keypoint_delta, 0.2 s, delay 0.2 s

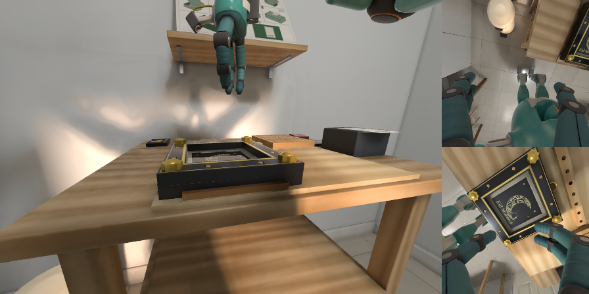R 18 -48 295, 0 100 -1, 25 1 97, 60, tips 0 -39 138, 12 38 138, -12 38 139. L -278 -146 85, 0 100 0, 93 0 37, 126, tips 0 75 145, 12 -74 147, -12 -74 147. Base. Camera 923, 0 22 97, 100 0 0

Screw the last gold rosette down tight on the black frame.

done
